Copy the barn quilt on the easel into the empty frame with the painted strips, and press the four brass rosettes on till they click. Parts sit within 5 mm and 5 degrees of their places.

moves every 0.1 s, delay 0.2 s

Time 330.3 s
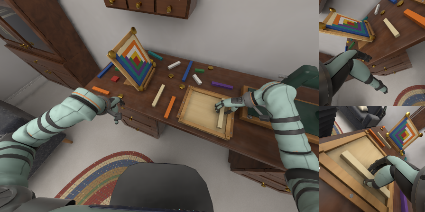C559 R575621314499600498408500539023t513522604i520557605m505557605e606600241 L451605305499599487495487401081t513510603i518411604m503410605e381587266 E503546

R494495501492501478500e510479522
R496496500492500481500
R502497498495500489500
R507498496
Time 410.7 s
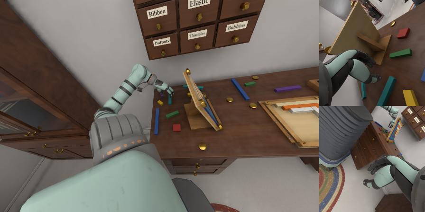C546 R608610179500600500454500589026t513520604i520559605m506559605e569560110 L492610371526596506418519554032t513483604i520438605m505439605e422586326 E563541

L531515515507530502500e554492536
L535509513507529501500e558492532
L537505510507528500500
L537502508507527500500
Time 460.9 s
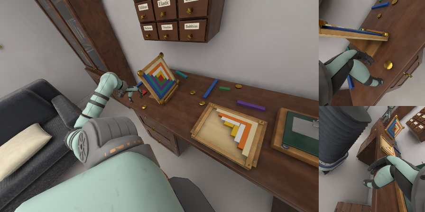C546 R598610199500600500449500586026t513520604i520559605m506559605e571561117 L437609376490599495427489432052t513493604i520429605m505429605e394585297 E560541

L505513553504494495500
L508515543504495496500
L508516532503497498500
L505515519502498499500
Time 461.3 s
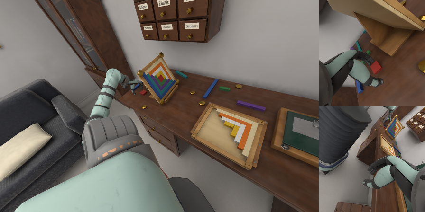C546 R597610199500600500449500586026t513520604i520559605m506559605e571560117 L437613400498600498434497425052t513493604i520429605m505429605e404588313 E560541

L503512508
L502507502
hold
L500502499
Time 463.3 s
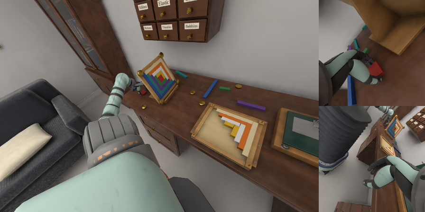C546 R597610199500600500449500586026t513520604i520559605m506559605e571560117 L441625408500600500434500425038t513487604i520436605m505436605e413593319 E560541

Lt501484497i499507499m500507498
L500499498t501485497i499509498m500509498
L499493497t501485497i499509498m500510498
L497486493
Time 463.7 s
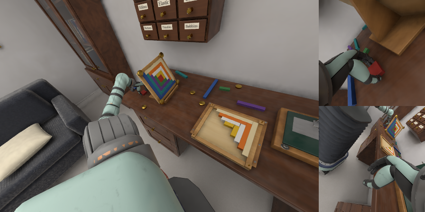C546 R597610199500600500449500586026t513520604i520559605m506559605e571560117 L441625408500600500434500425035t513484604i520437605m505437605e413593319 E560541

L493480478500504499500t501484497
L490476463500508499500e483497483
L491481450499513499500e481499476
L496487443498518499500e480498472
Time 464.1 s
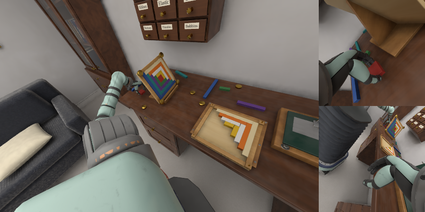C546 R597610199500600500449500586026t513520604i520559605m506559605e571560117 L439618401500600500431501428035t513485604i520437605m505438605e409591316 E560541

L505490441498520499500e483496474
L514491442498521499500e486494479
L525490447497522499500e491494489
L535490453497522499500
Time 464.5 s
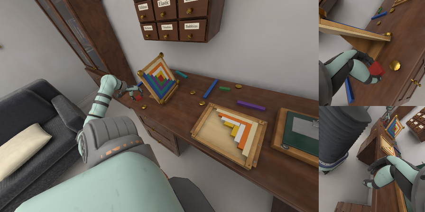C546 R598610199500600500449500586026t513520604i520559605m506559605e571561117 L440612377501600499414500448035t513485604i520437605m505438605e399591301 E560541

L543488459497521499500
L548487464498520499500
L552488468498519499500e511495533
L555488471498518499500e517496542
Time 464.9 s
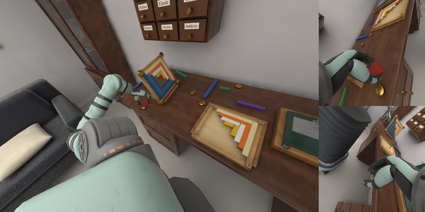C546 R597610199500600500449500586026t513520604i520559605m506559605e571560117 L457606357500600497402499478035t513485604i520437605m505438605e395587296 E560541

L556489474499517499500e523494548
L557490475499516499500e529493552
L557491476499515499500e535493554
L557493477500514498500e543492554
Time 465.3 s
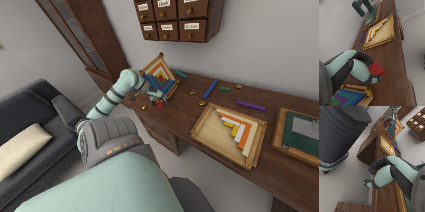C546 R598610199500600500449500586026t513520604i520559605m506559605e571561117 L481602345498600495400499504035t513485604i520437605m505438605e399584309 E560541

L556495478500513498500e549492551
L555497479500513499500e555493547
L552501479501513499500e558496540
L550504479501512498500e560502532
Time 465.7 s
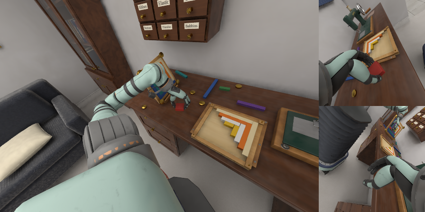C546 R597610199500600500449500586026t513520604i520559605m506559605e571560117 L506599335498600495403499525035t513485604i520437605m505438605e413580328 E560541

L550509478500511498500e563510523
L549513478501512498500e566518514
L547518477502513497500e565525504
L545524476501513497500e562528496
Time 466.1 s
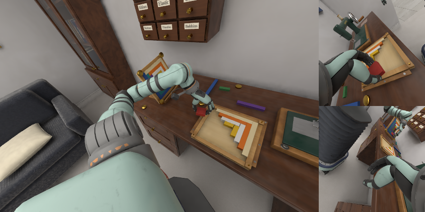C546 R597610199500600500449500586026t513520604i520559605m506559605e571560117 L529602326497600497410499543035t513485604i520437605m505438605e436580341 E560541

L536526480501512498500e552526491
L525525485501510498500e539523488
L513519491501507498500e526517489
L504513496501504499500
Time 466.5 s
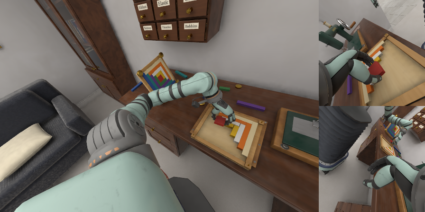C546 R597610199500600500449500586026t513520604i520559605m506559605e570560117 L547612317499600499419500559035t513485604i520437605m505438605e457589341 E560541

L500507498
hold
hold
L499500500
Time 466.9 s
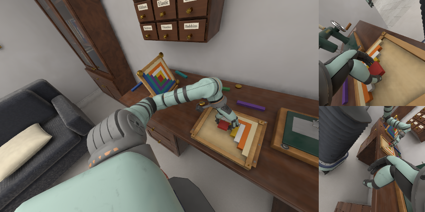C546 R597610199500600500449500586026t513520604i520559605m506559605e571560117 L550617316500600500422500563035t513485604i520437605m505438605e461594338 E560541

hold
L499500501
L500499501
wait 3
L496500499500501500500t500484497i500507499
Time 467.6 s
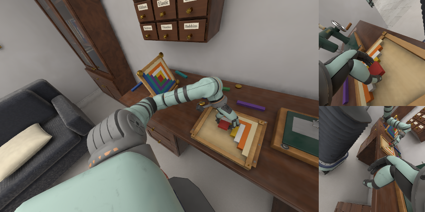C546 R597610199500600500449500586026t513520604i520559605m506559605e571560117 L550617316500600500422500563035t513485604i520437605m505438605e462594338 E560541

L494501499500502499500
L495506499
L497512499
L498513500
L499511500
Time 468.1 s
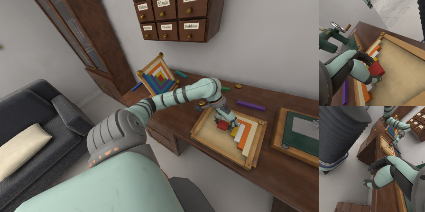C546 R597610199500600500449500586026t513520604i520559605m506559605e571560117 L549618316501600500424501564035t513485604i520437605m505438605e460594338 E560541

L500509501
L500506502t500488498i499505499m500507498
Lt500496500i500502500m500502500
Lt500501500i500499500m500499500
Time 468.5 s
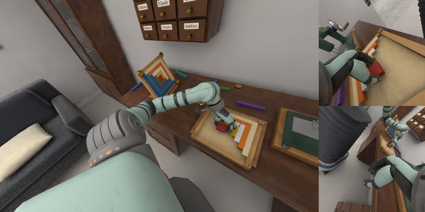C546 R597610199500600500449500586026t513520604i520559605m506559605e571560117 L549623316500600500423501564035t513485604i520437605m505438605e460597336 E560541

L499500500t500501500i500498500
Lt500501500i500498500m500498500
Lt500502500i500497500m500498500
Lt500504500i500496500m500496500
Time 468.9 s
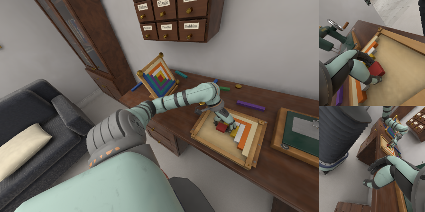C546 R597610199500600500449500586026t513520604i520559605m506559605e571560117 L549624316500600500424501564038t513487605i520436605m506436605e460597336 E560541

Li500497500
Lt500502500m500497500
hold
Lm500498500
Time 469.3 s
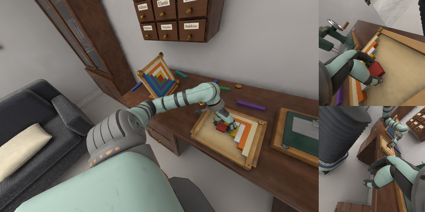C546 R597610199500600500449500586026t513520604i520559605m506559605e571560117 L549624316500600500424501564044t512490605i520433605m506433605e460597336 E560541

L498498500495500495500
L497496502491499490500m500498500
L497496503491499488500e496516486
L497497502492500489500m499500500e500515486
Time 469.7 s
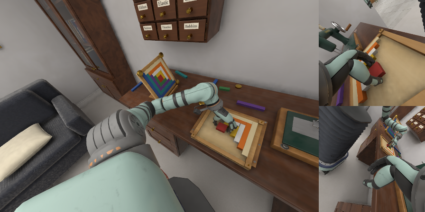C546 R597610199500600500449500586026t513520604i520559605m506559605e570560117 L549623317506600494424508564046t512490605i520432605m506431605e458598335 E560541

L501499498495500494500m500501500
L507500494
L509500492
L508500492
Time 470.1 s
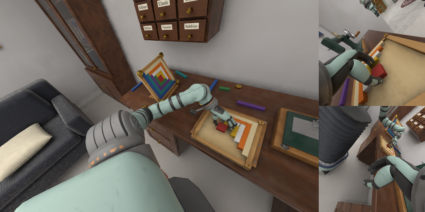C546 R597610199500600500449500586026t513520604i520559605m506559605e571560117 L550622316518597485425524562046t512490605i520432605m505431605e454603330 E560541

L506500494
L503500496
L499499499
L497499502
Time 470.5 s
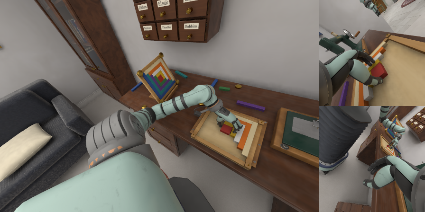C546 R597610199500600500449500586026t513520604i520559605m506559605e571560117 L554622313518597485425523562046t512490605i520432605m506432605e458604330 E560541

L497499502
hold
hold
hold
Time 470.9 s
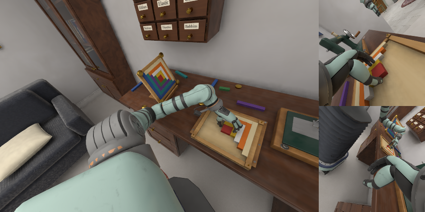C546 R597610199500600500449500586026t513520604i520559605m506559605e571560117 L554621314518597485425523562046t512490605i520432605m506432605e458603330 E560541

L499493501500499500500
L500485504500497500500
L503478513500489501500
L507476524501481502500t500497500i500503500m500503500
L512481535501476502500t500495500i500505500m500505500e516491508
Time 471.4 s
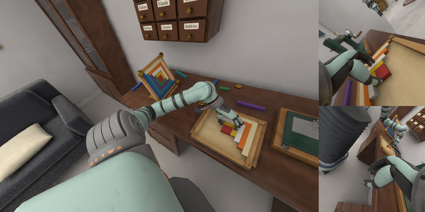C546 R597610199500600500449500586026t513520604i520559605m506559605e571560117 L554617316518597486422523559046t512490605i520432605m506432605e458602332 E560541

L514489542501473503500t500495500m500505500e519494505
L515495545501471504500t500495500i500504500m500504500e521494504
L516497546501470504500t500499500i499501500m500501500e524495503
L516499545501469503500t500494499i499503500m500503499
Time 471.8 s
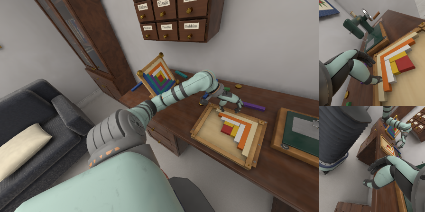C546 R597610199500600500449500586026t513520604i520559605m506559605e571560117 L560609332517598494405518526037t513486605i520437605m506436605e460597336 E560541

L515500545500469503500t500499500i499500500m500501500
L515500545500470504500t500493499i500503500m500504499
L515502544500470504500t500501500i501500500m500500501
L515503544500469504500t500501500m500499500
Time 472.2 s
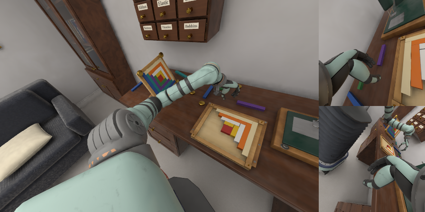C546 R597610199500600500449500586026t513520604i520559605m506559605e571560117 L568609353512599500403512480031t513483604i519439605m506439605e468594338 E560541

L515505544499469504500i500499500
L513508541499470504500m500499500
L511511536499472503500
L507515527499476503500
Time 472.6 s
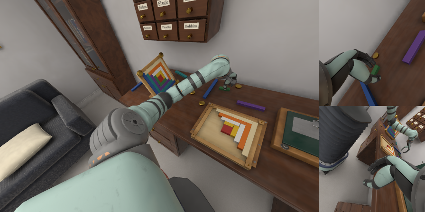C546 R597610199500600500449500586026t513520604i520559605m506559605e570560117 L575610373505600501421505438032t513483604i520439605m506438605e481589338 E560541

L503517517499481502500
L500515508500488501500
L499512501500493501500
L498507498
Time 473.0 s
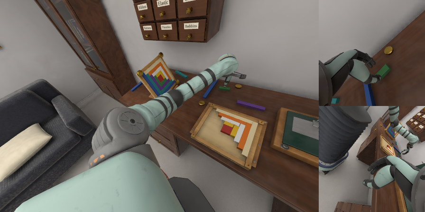C546 R597610199500600500449500586026t513520604i520559605m506559605e570560117 L578616385501600500446500416032t513483604i520439605m506438605e493585336 E560541

hold
hold
hold
hold
L497504497
